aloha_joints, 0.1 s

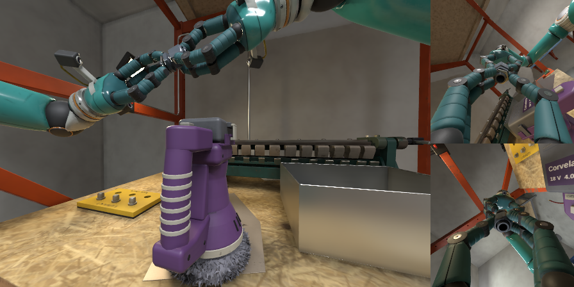R joints 83 51 -36 109 101 -51 -158, 450 56 1251, 18 92 -35, -49 -23 -84, 20, tips 0 -19 145, 12 15 146, -12 19 146. L joints 86 71 -82 92 34 70 102, 456 100 1233, -18 -92 35, -62 -17 -76, 22, tips 0 21 145, 12 -18 145, -12 -20 147. Torso joints 479. Base. Camera 198 1 1104, 100 1 -1, 1 -100 0
[1.501, 1.246, -1.435, 1.613, 0.589, 1.216, 1.778, 0.18, 0.000, 0.021, 0.145, 0.012, -0.018, 0.145, -0.012, -0.020, 0.147, 1.451, 0.893, -0.635, 1.894, 1.767, -0.885, -2.766, 0.15, 0.000, -0.019, 0.145, 0.012, 0.015, 0.146, -0.012, 0.019, 0.146, 0.479, 0.000, 0.000, 0.000]

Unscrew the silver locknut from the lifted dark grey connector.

[1.506, 1.241, -1.430, 1.625, 0.590, 1.198, 1.773, 0.27, 0.000, 0.023, 0.146, 0.012, -0.024, 0.146, -0.012, -0.023, 0.147, 1.452, 0.890, -0.636, 1.895, 1.766, -0.882, -2.764, 0.04, 0.000, 0.006, 0.133, 0.012, 0.000, 0.140, -0.012, -0.006, 0.136, 0.479, 0.000, 0.000, 0.000]
